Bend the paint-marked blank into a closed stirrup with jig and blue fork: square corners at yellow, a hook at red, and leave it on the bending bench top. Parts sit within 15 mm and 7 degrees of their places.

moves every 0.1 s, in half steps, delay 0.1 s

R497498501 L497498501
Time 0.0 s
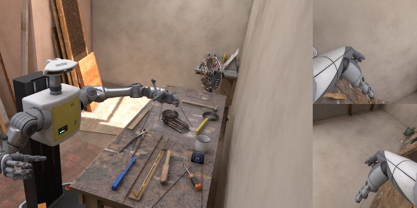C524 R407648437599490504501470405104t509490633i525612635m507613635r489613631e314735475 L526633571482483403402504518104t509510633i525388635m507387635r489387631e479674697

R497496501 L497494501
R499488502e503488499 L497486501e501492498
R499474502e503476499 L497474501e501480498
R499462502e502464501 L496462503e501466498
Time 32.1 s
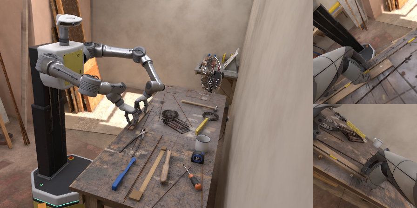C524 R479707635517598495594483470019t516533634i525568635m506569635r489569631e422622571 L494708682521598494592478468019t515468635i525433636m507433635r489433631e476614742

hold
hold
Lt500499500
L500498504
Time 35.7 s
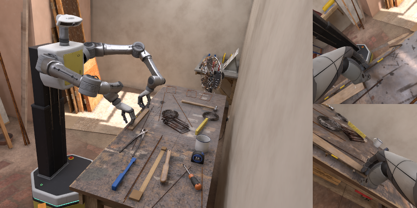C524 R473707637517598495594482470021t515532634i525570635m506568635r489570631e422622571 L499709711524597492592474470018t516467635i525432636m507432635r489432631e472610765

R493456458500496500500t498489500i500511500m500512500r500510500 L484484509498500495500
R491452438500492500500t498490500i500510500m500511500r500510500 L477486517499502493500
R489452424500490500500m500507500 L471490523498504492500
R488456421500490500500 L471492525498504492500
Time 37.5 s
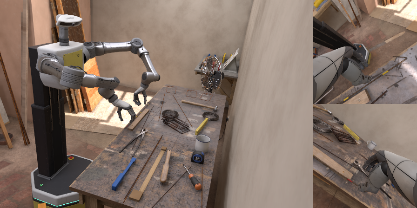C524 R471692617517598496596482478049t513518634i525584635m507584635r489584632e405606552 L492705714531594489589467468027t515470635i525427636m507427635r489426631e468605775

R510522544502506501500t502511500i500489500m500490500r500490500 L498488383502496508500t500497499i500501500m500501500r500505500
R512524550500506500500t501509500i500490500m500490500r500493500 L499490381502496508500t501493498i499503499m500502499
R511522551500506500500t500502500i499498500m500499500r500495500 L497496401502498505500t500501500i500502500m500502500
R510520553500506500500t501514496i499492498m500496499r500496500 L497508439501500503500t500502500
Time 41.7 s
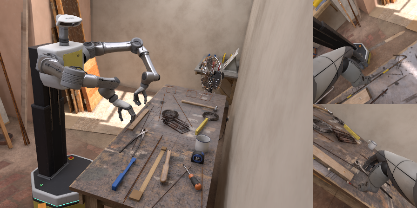C524 R471692616517599497596483478052t513517634i525585636m507585635r489586632e405607552 L492705716532594488588466468032t515473634i525426636m507425635r489425631e468604775

hold
R497498501
R496496498 L496494500
R498494487 L497484501
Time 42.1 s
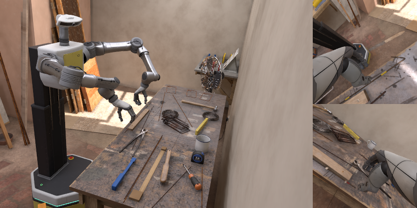C524 R471692615517599497596483478052t513517634i525585636m507585635r489586632e404606552 L492706718532594488588466468032t515473634i525426636m507425635r489425631e467604776

R500490470501500503500 L496472503
R501484448503502504500 L492458514499500497500
R502480426503504506500 L486444526498500495500
R502478403505504507500 L477434547499500490500
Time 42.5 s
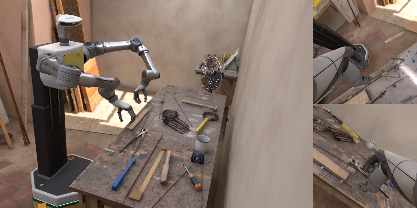C524 R472690610515599497596485478052t513517634i525585636m507586635r489586632e400604549 L492701719533594488588465468032t515473634i525426636m507425635r489425631e466601778

R505476387507504508500 L470428563496500486500
R503480377507504508500e430468469 L463430580494500485500
R505484373506504510500 L459432592494500485500
R508490372506504510500 L455438599495500484500
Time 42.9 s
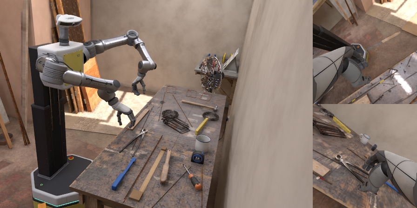C524 R472686588509600501596491474052t513517634i525585636m507586635r489586632e386598541 L487687731541590485584456469032t515473634i525426636m507425635r489425631e454592794

R508496372507506508500 L457440600493500483500
R505504373507506508500 L458440598493500483500
R503510377507506508500 L460440594495498484500
R505512391505504507500 L462448582496498486500
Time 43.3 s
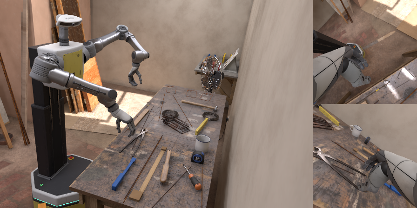C524 R474686562502600505596500471052t513517634i525585636m507586635r489586632e376596538 L479674751552583480578444471032t515473634i525426636m507425635r489425631e429587815

R502514408504502505500 L470458568498500487500
R501512435503502504500 L479470550498500492500
R501508457 L486480534498500495500
R502502480 L493490517
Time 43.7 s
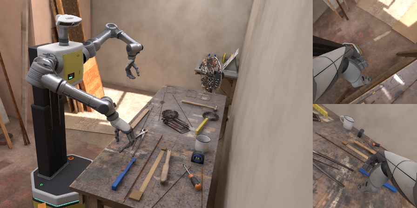C524 R475688543497600509595506469052t513517634i525585636m507586635r489586632e373602536 L473665765559577478573437473032t515473634i525426636m507425635r489425631e407588825

L496496507
hold
hold
hold
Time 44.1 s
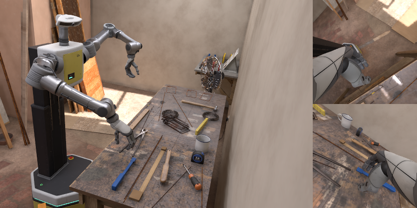C524 R475689541497600509595506469052t513517634i525585636m507586635r489586632e373603535 L472664767560577478572436473032t515473634i525426636m507425635r489425631e403588826

hold
B501497500
B504487500
R498500499 B509473500
B513459501
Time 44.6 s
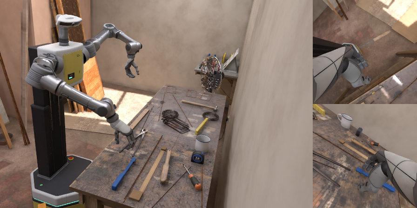C524 R475688540497600508595505469052t513517634i525585636m507586635r489586632e373602533 L472664766560577478572436474032t515473634i525426636m507425635r489425631e403588824

B516449501
B519442501
B521440502
B520442502
